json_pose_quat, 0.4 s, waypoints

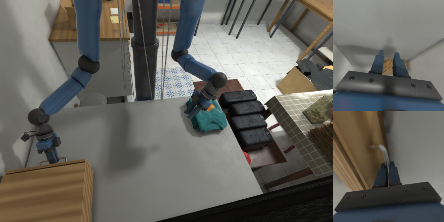R 549 -435 84, 56 8 -82, -82 -11 -57, 10. L 383 218 210, 27 -51 -82, 95 27 15, 27. Base. Camera 854 -11 900, -58 13 -81, 9 99 10
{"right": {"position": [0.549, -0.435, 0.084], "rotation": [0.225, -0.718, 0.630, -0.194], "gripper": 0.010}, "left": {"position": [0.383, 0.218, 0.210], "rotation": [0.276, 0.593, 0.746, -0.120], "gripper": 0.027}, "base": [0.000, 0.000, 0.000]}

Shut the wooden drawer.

{"right": {"position": [0.556, -0.434, 0.083], "rotation": [0.228, -0.716, 0.632, -0.192], "gripper": 0.007}, "left": {"position": [0.384, 0.218, 0.209], "rotation": [0.276, 0.593, 0.747, -0.121]}}
